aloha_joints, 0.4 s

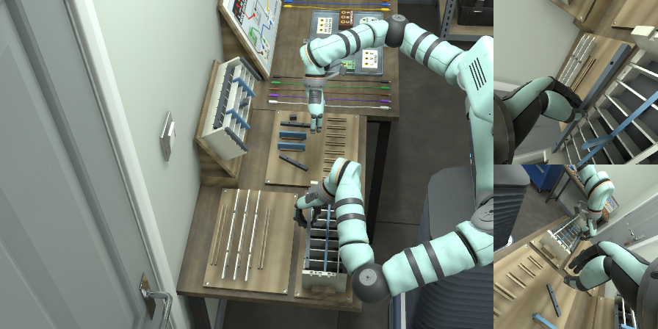R joints 77 66 -50 95 140 -88 -21, 519 -171 172, 0 0 -100, -1 100 0, 14, tips 12 26 104, 18 53 106, 3 53 105. L joints 73 39 -58 111 84 -129 115, 522 93 74, -5 22 -97, -100 0 6, 7, tips 13 -29 105, 17 -48 105, 5 -48 106. Torso joints 182. Base. Camera 462 1104 1523, 13 -63 -76, -99 -14 -6
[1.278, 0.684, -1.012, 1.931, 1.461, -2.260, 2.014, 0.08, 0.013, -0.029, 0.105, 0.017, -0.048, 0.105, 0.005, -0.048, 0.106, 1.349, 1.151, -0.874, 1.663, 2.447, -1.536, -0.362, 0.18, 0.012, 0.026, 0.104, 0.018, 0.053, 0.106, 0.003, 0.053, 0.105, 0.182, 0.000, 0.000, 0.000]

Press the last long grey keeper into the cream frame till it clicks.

[1.269, 0.682, -1.030, 1.951, 1.406, -2.257, 1.990, 0.00, 0.013, -0.033, 0.104, 0.017, -0.045, 0.104, 0.005, -0.045, 0.105, 1.349, 1.151, -0.874, 1.663, 2.447, -1.536, -0.362, 0.18, 0.012, 0.025, 0.104, 0.018, 0.053, 0.106, 0.003, 0.053, 0.105, 0.182, 0.000, 0.000, 0.000]
